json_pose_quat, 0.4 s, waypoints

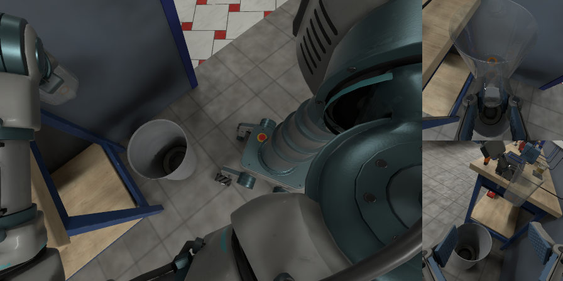R 466 -75 622, 24 91 -35, 91 -9 40, 96. L 579 207 583, 75 -11 -65, -15 -99 0, 20. Base. Camera 142 265 842, 21 -23 -95, -91 -41 -10
{"right": {"position": [0.466, -0.075, 0.622], "rotation": [0.243, -0.527, -0.629, -0.517], "gripper": 0.096}, "left": {"position": [0.579, 0.207, 0.583], "rotation": [0.030, 0.905, -0.068, 0.419], "gripper": 0.020}, "base": [0.000, 0.000, 0.000]}

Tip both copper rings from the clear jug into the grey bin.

{"right": {"rotation": [0.240, -0.527, -0.630, -0.518]}, "left": {"position": [0.565, 0.190, 0.553], "rotation": [0.031, 0.904, -0.071, 0.421], "gripper": 0.001}}
